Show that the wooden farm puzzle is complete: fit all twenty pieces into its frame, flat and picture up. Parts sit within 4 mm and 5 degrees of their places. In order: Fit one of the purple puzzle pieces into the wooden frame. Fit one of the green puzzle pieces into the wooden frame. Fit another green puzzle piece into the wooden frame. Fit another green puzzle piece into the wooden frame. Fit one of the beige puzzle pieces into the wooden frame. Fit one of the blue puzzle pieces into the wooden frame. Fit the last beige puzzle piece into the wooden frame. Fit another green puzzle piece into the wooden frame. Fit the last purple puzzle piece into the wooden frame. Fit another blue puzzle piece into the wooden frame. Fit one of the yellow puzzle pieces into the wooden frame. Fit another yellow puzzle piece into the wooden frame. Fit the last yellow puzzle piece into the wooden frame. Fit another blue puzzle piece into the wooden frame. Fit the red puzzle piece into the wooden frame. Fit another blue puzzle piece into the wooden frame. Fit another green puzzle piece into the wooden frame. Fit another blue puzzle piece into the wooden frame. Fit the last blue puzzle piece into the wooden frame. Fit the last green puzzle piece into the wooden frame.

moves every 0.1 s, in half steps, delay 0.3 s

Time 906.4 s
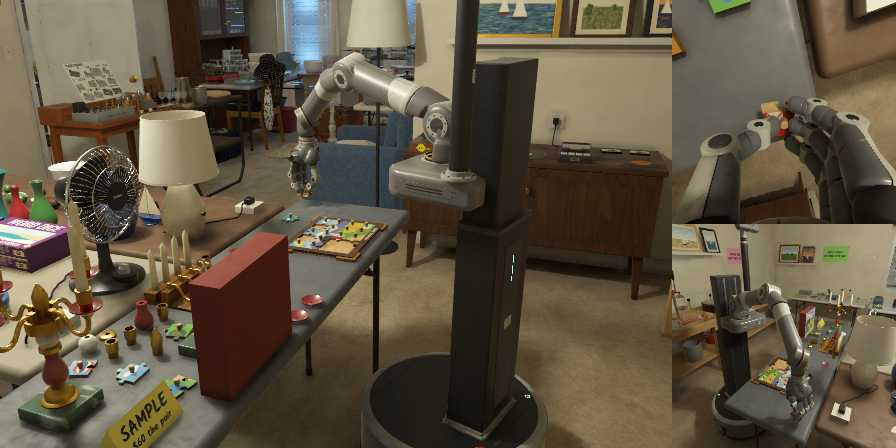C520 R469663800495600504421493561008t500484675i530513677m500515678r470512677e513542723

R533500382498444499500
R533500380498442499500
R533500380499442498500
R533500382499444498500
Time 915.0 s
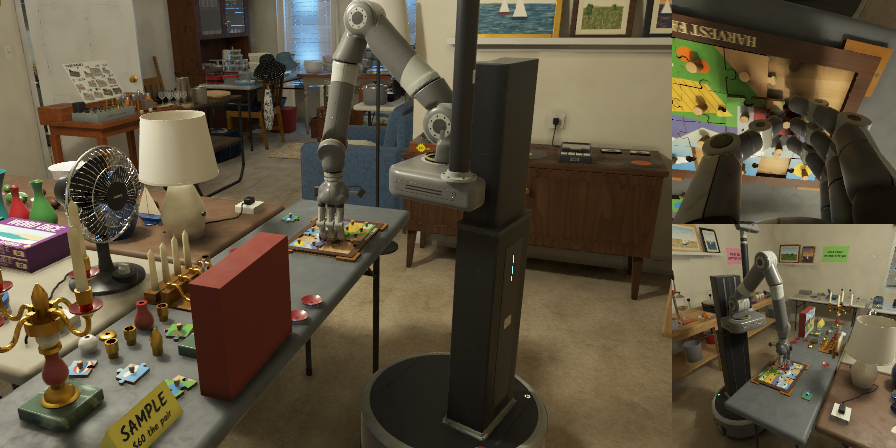C520 R497672698500600496475496403008t500486675i530514677m500517679r470515678e522507697

Rt500502499i500499500m500495498r500499500
R500496500
hold
R500500500
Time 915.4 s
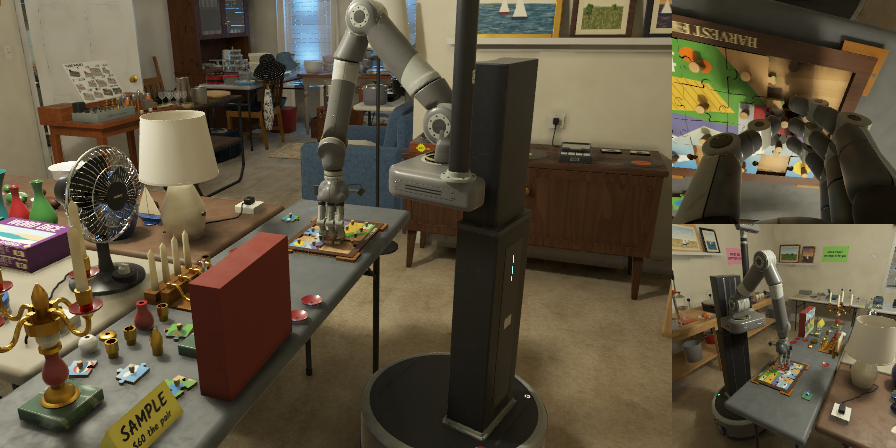C520 R497670698500600495475495403008t500484676i530514677m500515679r470515678e524506698

hold
hold
R500500500502500501500
R499502498505502503500
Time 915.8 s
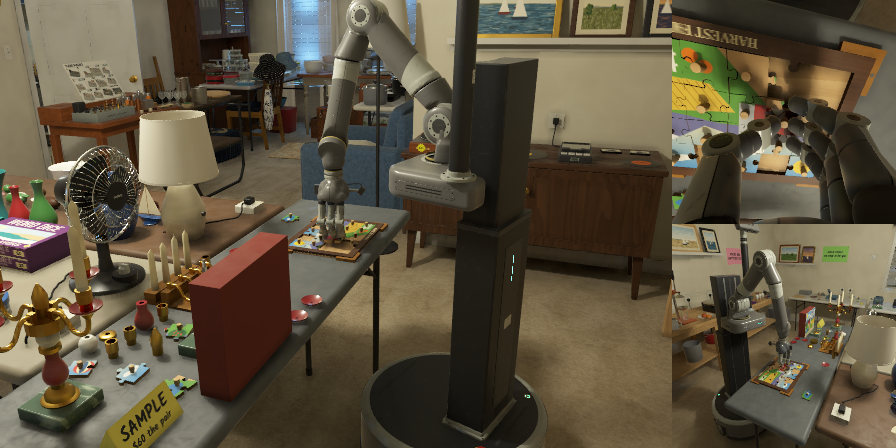C520 R497670698500600495475495403008t500484676i530514677m500515678r470514678e524506698

R499504498
R500508500
R501510502
R500510500
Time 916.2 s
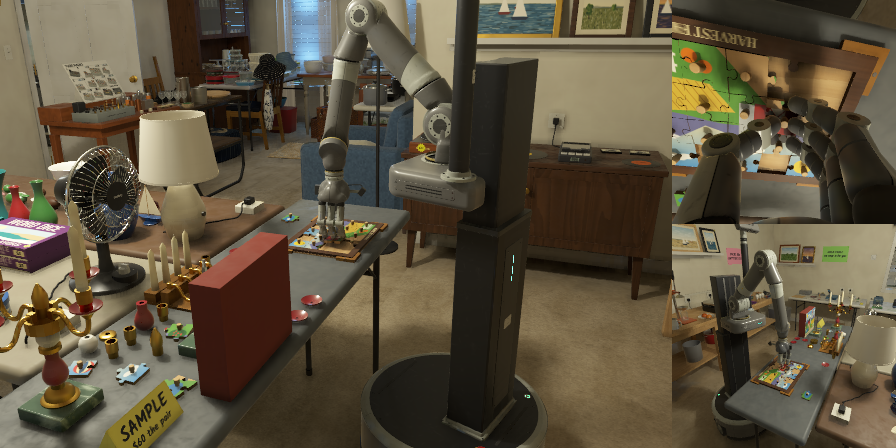C520 R497671697499600497474497403008t500484676i530514677m500515678r470514678e523506695

R500508500
R500506500
hold
hold
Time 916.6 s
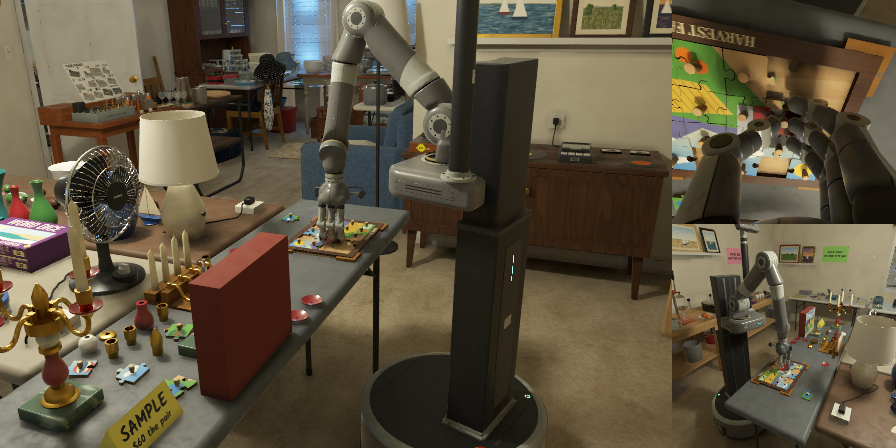C520 R497673698499600497474497403008t500484676i530514677m500515678r470514678e521508696

hold
Rt500501500m500498499
Rt500501500m500499500
Rt500498500i500502500m500501500r500502500
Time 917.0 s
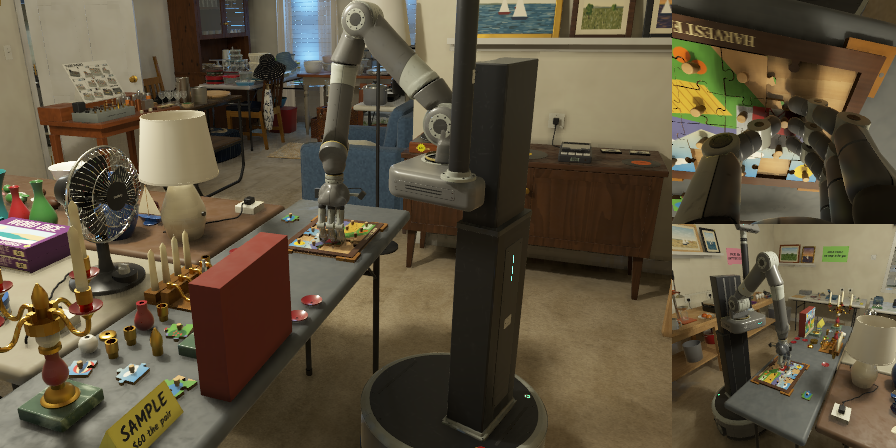C520 R497673698499600497474497403008t500484676i530514677m500515678r470514678e520508696

Rt500497500i500503500m500503500r500503500
Rt500495500i500505500m500504500r500505500
Rt500493500i500507501m500507500r500507501
Rm500505500
hold
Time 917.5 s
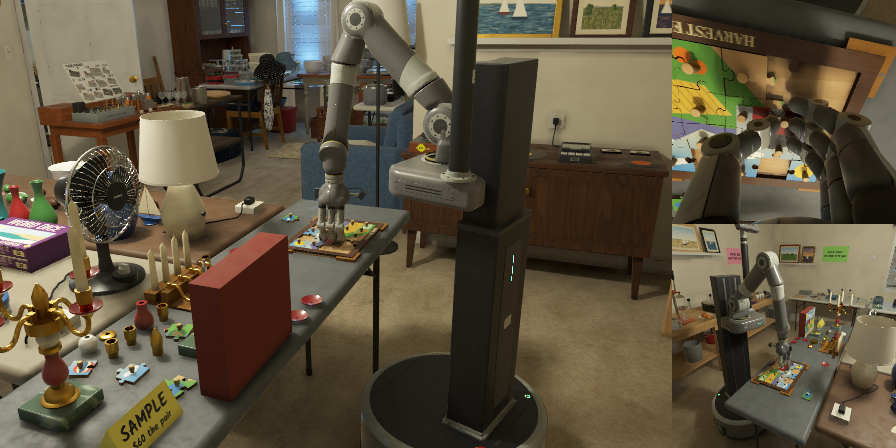C520 R497673698499600497474497403012t500482676i530515677m500517679r470516678e520508696

Rr500502500
hold
hold
hold
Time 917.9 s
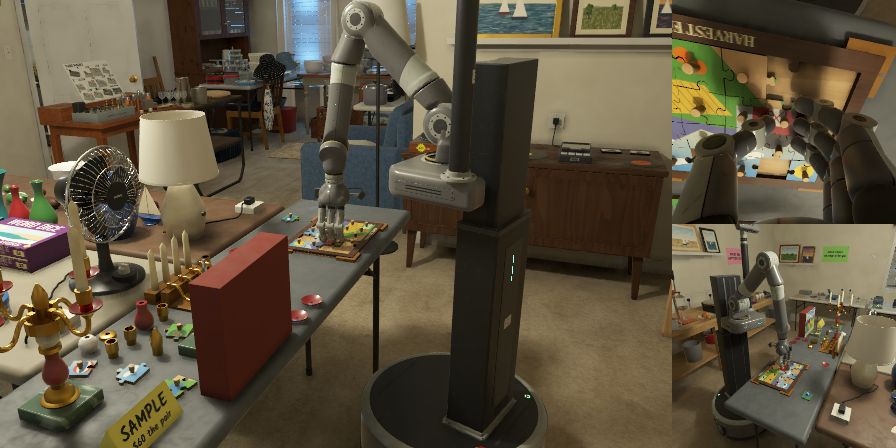C520 R497673698499600497474497403023t500476676i530521678m500523679r470522678e520508696

R500496500i500501501
R500490500
R499482502i500501500
R496474507
R485472522500502500500
R472474542501506502500
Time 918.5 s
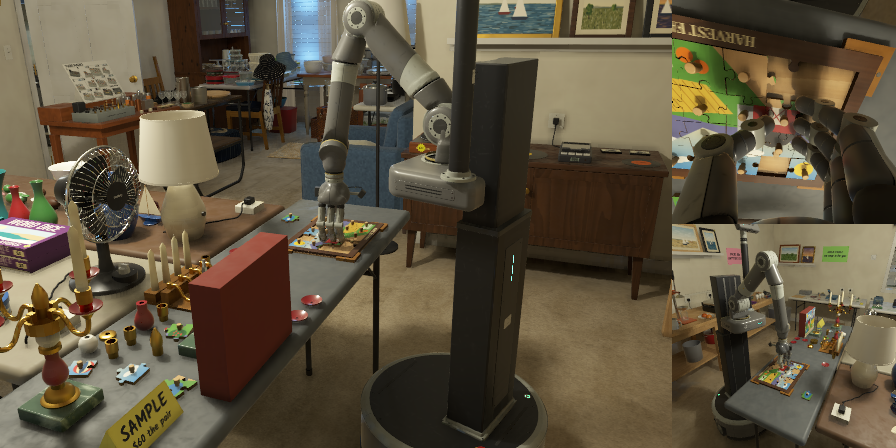C520 R497671698499600497474497403023t500476676i530522679m500523679r470522678e522506695

R459482564501508502500
R445492584501512502500
R438498597502514501500
R435500600502512501500
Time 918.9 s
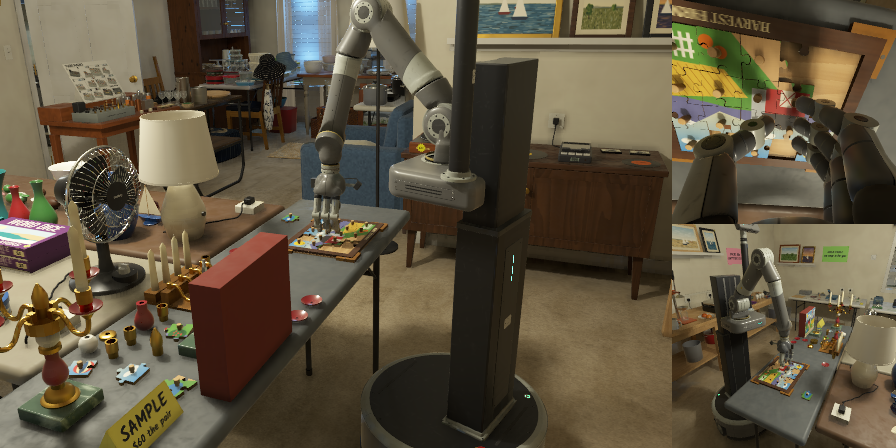C520 R491665707498600498470497404024t500476676i530522678m500523679r470522678e527504699

R435500600502512501500
R435500601502514501500
R433500600502514501500
R434500598503514503500
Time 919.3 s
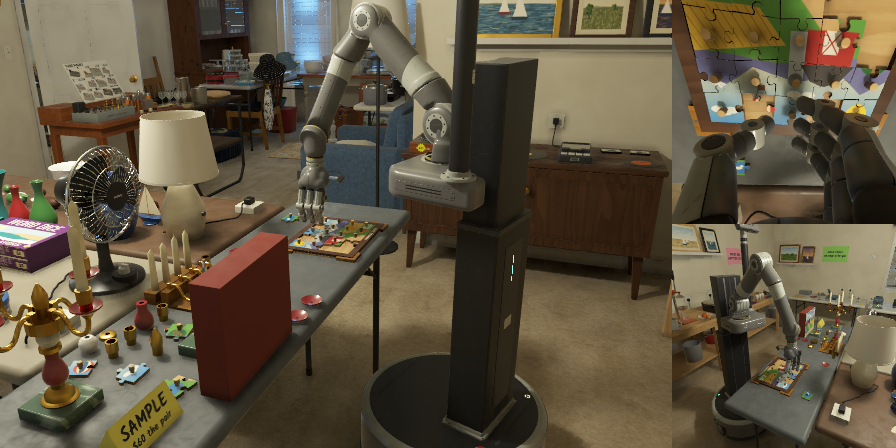C520 R477665729497600499461498408024t500476676i530522678m500523679r470522678e526512710

R440502594505512503500e475548523
R445506584505510503500
R456510563502508501500
R474512544502506501500
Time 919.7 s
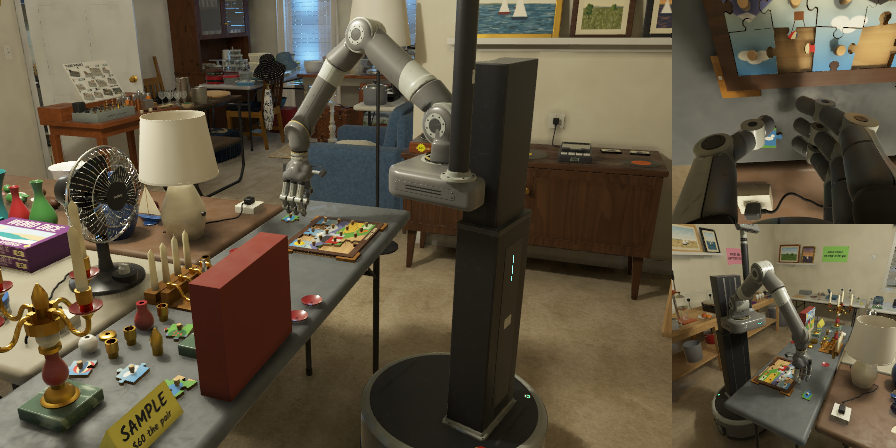C520 R463665751496600501452499412024t500476676i530522678m500523679r470522678e522522717

R486512524502504501500
R494510508
R498506501
hold
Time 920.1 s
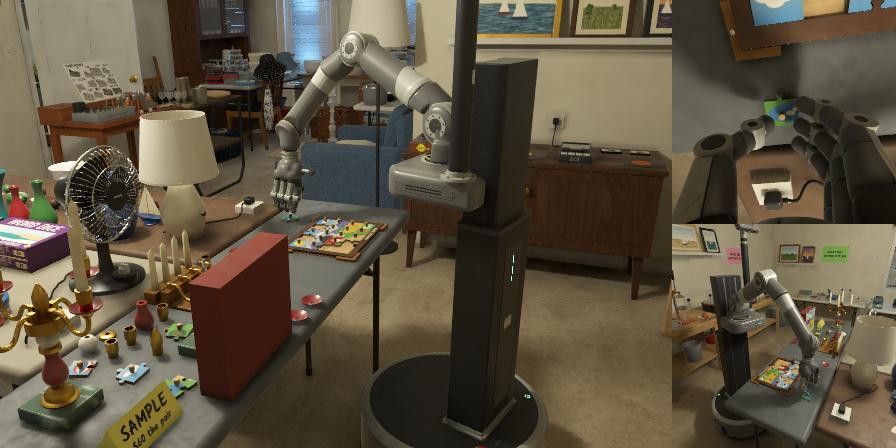C520 R456668762496600502447500415024t500476676i530522678m500523679r470522678e518531721

hold
R500500500
hold
R500506500t500502499i500499499m500498499r500499499
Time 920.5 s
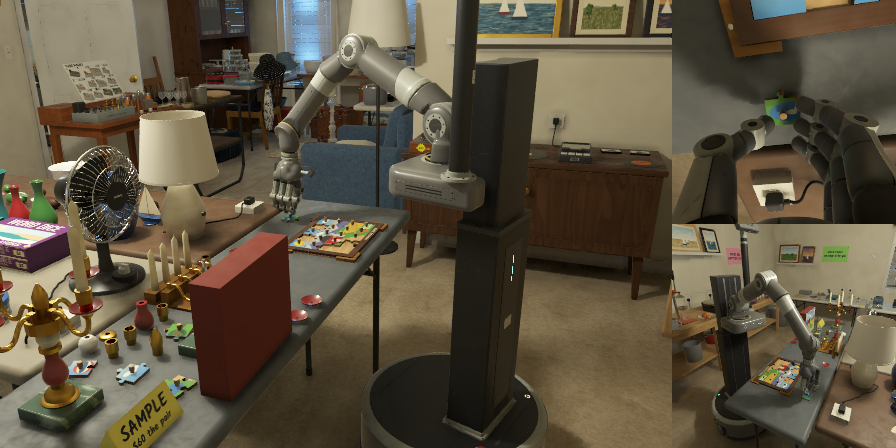C520 R455669762496600503447500415024t500476676i530522678m500523679r470522678e518531721

R500514500t500504499i500498500m500497499r500497500
R502520501t500501500i500500501m500499500r500499500
R502522501t500503499i500499500m500498500r500499500
R500518500t500502500i500497500m500497500r500497500
R500510500t500504501i500494500m500495500r500495500
